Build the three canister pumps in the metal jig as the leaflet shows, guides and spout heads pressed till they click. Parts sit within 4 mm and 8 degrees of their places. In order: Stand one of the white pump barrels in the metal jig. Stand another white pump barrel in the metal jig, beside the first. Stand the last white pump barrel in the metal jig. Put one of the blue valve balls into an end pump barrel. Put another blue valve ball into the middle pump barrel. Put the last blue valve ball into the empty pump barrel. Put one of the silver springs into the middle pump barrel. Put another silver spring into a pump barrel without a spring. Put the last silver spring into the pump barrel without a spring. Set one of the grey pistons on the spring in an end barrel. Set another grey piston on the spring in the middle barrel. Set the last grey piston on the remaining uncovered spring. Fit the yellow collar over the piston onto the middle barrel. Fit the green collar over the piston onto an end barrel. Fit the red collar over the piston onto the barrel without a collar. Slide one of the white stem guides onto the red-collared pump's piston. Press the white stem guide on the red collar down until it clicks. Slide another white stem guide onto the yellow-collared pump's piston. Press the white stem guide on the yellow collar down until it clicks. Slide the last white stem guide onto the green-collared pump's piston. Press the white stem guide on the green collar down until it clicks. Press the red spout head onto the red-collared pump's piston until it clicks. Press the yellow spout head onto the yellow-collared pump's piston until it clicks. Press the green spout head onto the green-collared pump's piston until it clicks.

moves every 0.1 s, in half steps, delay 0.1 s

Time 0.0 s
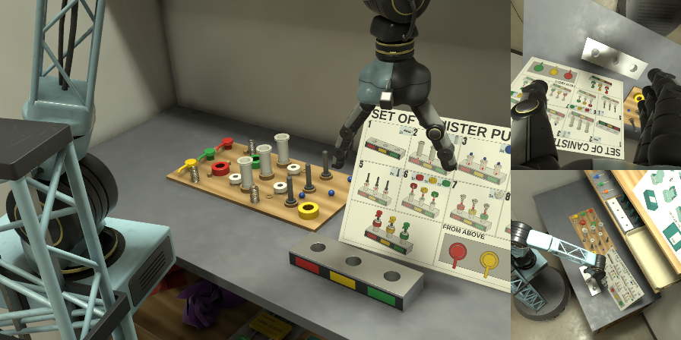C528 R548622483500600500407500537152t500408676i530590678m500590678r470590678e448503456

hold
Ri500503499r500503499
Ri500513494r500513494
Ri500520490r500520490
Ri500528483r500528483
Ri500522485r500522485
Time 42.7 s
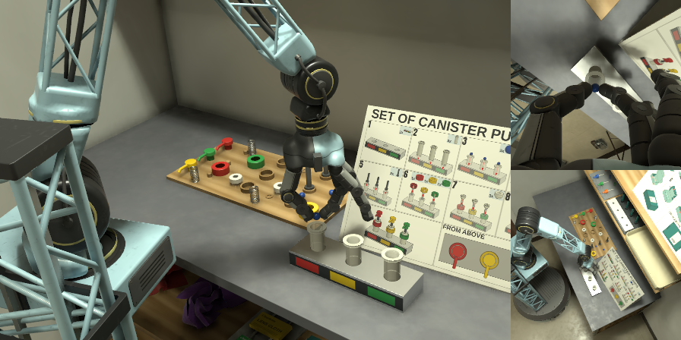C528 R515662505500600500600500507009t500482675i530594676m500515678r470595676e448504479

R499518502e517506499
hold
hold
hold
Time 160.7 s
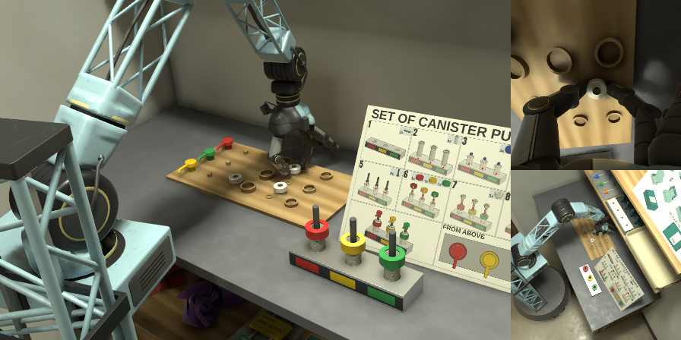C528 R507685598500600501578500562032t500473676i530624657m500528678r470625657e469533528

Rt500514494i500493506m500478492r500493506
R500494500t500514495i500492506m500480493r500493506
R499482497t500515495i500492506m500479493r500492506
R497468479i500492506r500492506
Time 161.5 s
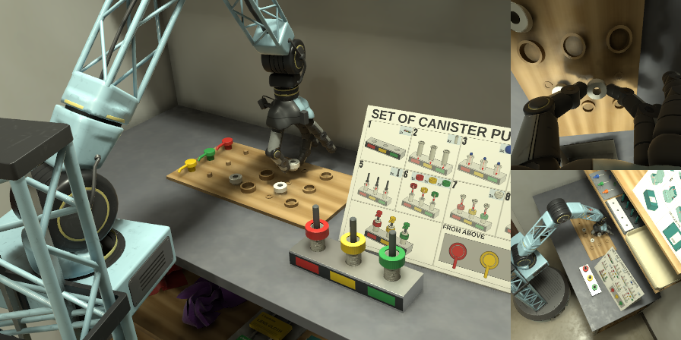C528 R506676587501600501577499564027t500475675i530606670m500526678r470607671e464522516

R491456394499494502500i500492504r500496502
R488458394499494502500
R488460394499496502500
R491462394499496502500i500497501r500497502
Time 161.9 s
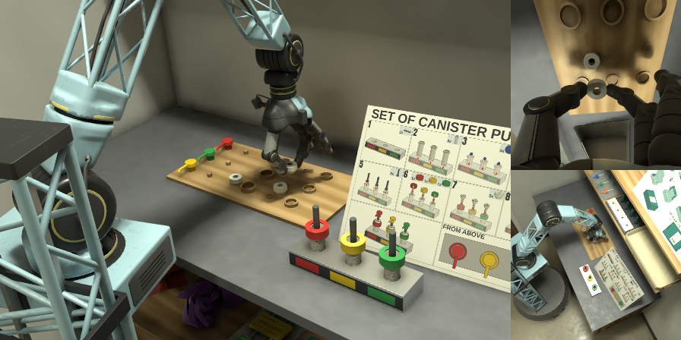C528 R503667566501600501574499567027t500475675i530597675m500526678r470602673e457512500

R494462393499494502500r500496502
R494460393497494501500
R498460394497494501500r500499500
R505460393499494502500r500499500
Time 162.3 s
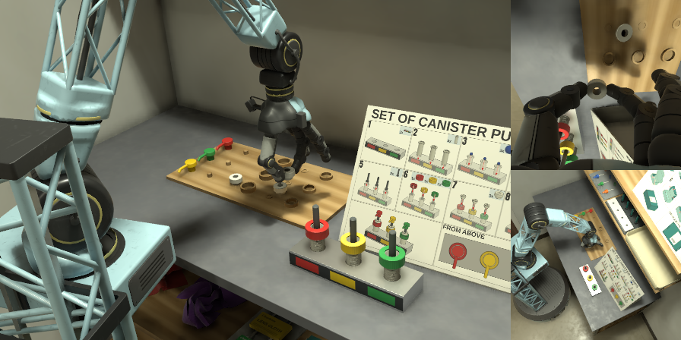C528 R502659544501600501571499570027t500475675i530595676m500526678r470598675e447504486

R514462395499494502500
R525462397499494502500r500497501
R535464399497494501500
R544464404497494501500
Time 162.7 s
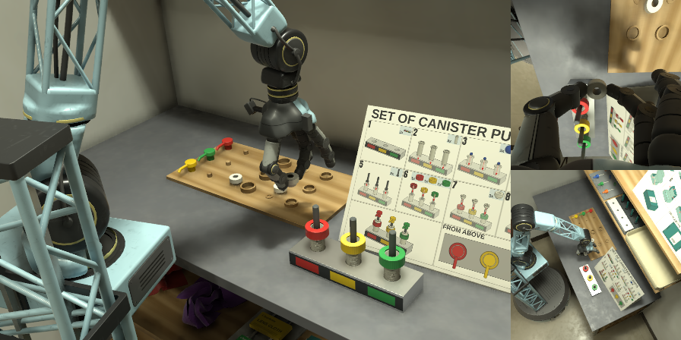C528 R505652523501600501568499573027t500475675i530595676m500526678r470596676e438500476

R546468413500494500500
R540474433500494500500
R526482453
R515490474
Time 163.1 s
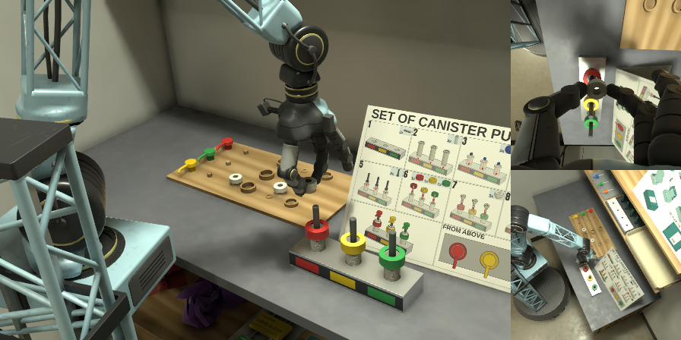C528 R513646507501600502565498576027t500475675i530595676m500526678r470595676e435499471

hold
hold
hold
R500508500
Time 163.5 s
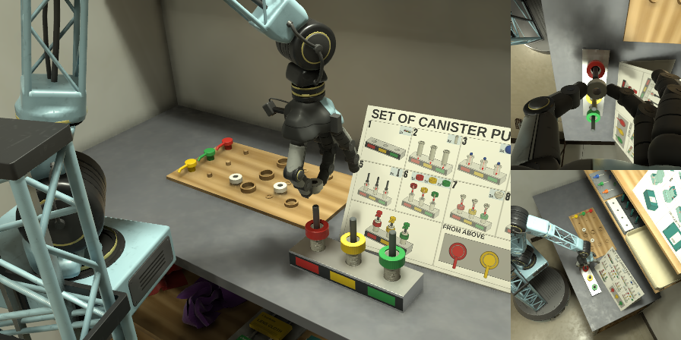C528 R514645505501600501565499576027t500475675i530595676m500526678r470595676e435499471

R499516497
R499526497
R499530497
R498528499
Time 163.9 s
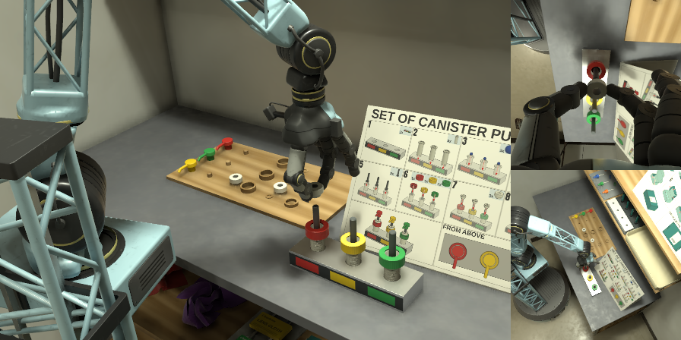C528 R514649505501600501565499576027t500475675i530595676m500526678r470595676e438500472

R500524500
R500520500
R500522500
R500530500
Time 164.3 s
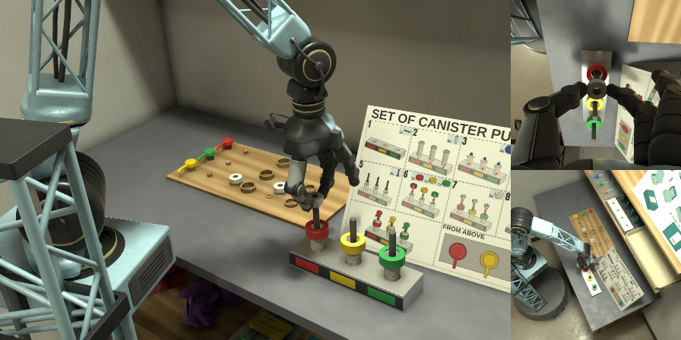C528 R514654505501600501565499576027t500475675i530595676m500526678r470595676e442501473

R498538499
R500542500
R500540500
R499530502e524510499
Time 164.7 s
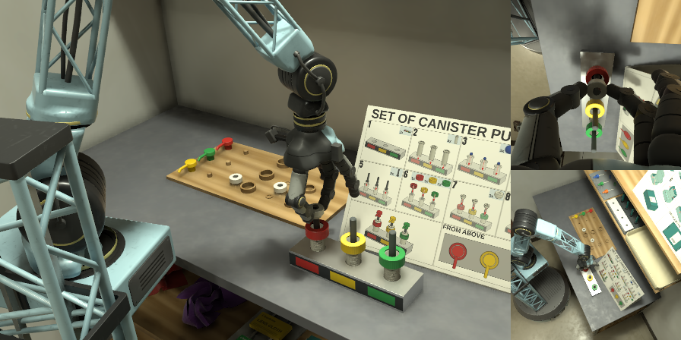C528 R514661505500600501565499576027t500475675i530595676m500526678r470595676e449503475

R499520502e517506497
R498508499
hold
hold
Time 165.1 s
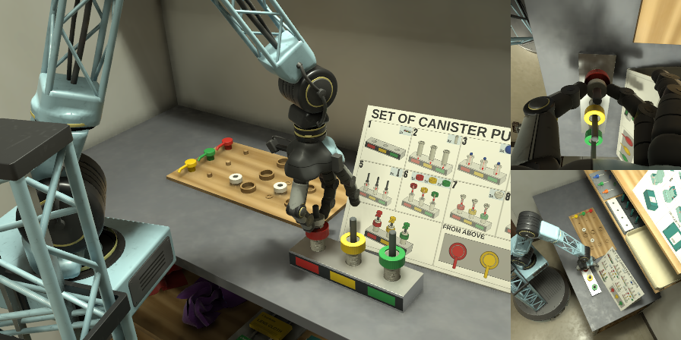C528 R514665505501600501565499576027t500475675i530595676m500526678r470595676e451504474

R500500500
hold
Rt500509497m500484495r500499500
Rt500503499m500495499r500499500
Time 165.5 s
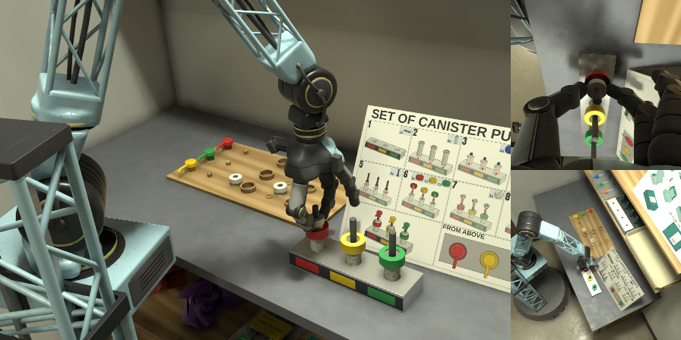C528 R514665505501600501565499576027t500475675i530595676m500526678r470595676e451504474

Rt500499500m500501500r500501500
Rr500501500
Rt500499500
Rt500499500m500500499
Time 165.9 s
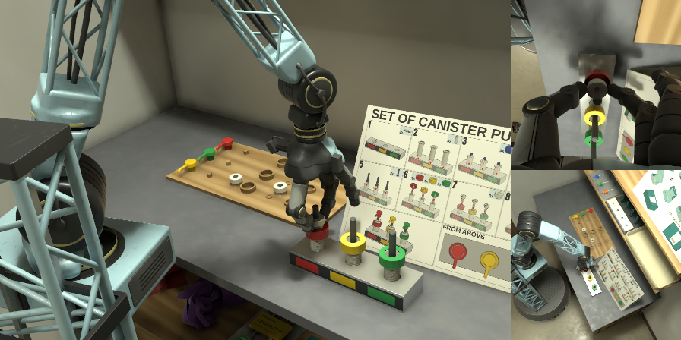C528 R514665505501600501565499576031t500473675i530595676m500528678r470596676e451504474

Rt500497500m500503500
Rt500496500m500503500
hold
Rt500497500i500513493m500501500r500513493
